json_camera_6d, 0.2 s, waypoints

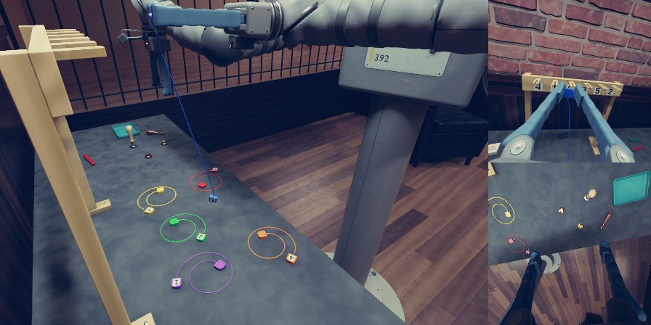R -283 -259 926, 0 86 51, -51 -43 74, 124. L -123 -214 394, -90 17 -40, -43 -44 79, 19. Camera 484, 0 -86 -50
{"right": {"position": [-0.283, -0.259, 0.926], "rotation": [-0.859, 0.257, -0.443, -0.512, -0.435, 0.741], "gripper": 0.124}, "left": {"position": [-0.123, -0.214, 0.394], "rotation": [0.038, -0.883, -0.468, -0.433, -0.436, 0.789], "gripper": 0.019}}

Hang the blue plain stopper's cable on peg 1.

{"right": {"position": [-0.283, -0.258, 0.926], "rotation": [-0.859, 0.258, -0.443, -0.512, -0.434, 0.741], "gripper": 0.124}, "left": {"position": [-0.147, -0.194, 0.362], "rotation": [0.119, -0.897, -0.426, -0.519, -0.422, 0.743], "gripper": 0.013}}
